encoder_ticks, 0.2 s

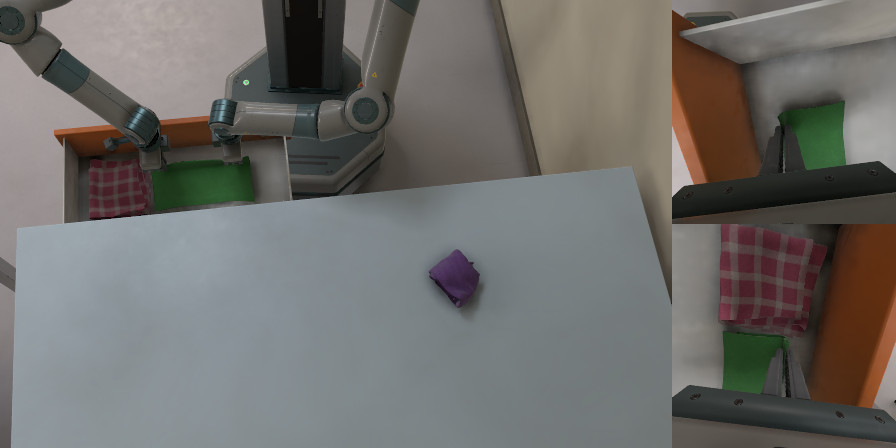R joints 65 57 -114 109 -119 57 -34, 418 -356 671, -7 -1 -100, -99 -14 7, 6. L joints 55 -5 -104 84 59 -78 15, 390 -162 669, -6 -1 -100, 99 15 -6, 5. Torso joints 747. Base. Camera 1205 67 2430, -34 2 -94, -3 100 3
2785,2696,755,3289,690,2695,1658,6,2679,1987,870,3001,2724,1166,2214,5,747,0,0,2048

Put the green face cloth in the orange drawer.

2772,2706,751,3303,669,2690,1670,22,2669,1985,865,3011,2718,1166,2228,22,747,0,0,2048
